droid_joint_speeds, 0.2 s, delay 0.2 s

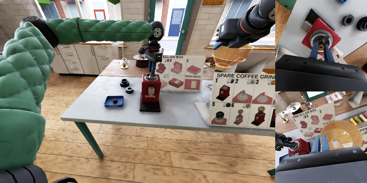R joints 92 54 -52 135 -114 103 67, 627 -216 400, 80 3 -60, 3 -100 0, 7. L joints 115 34 -99 109 111 -88 18, 690 51 235, 0 0 -100, 81 58 0, 19. Torso joints 505. Camera 146 18 479, 78 18 -60, 22 -98 0

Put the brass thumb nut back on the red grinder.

[-0.01, 0.00, 0.00, 0.01, -0.01, -0.01, 0.00, 1.00, -0.18, 0.01, 0.21, 0.00, -0.11, -0.14, -2.03, 1.00, 0.006]
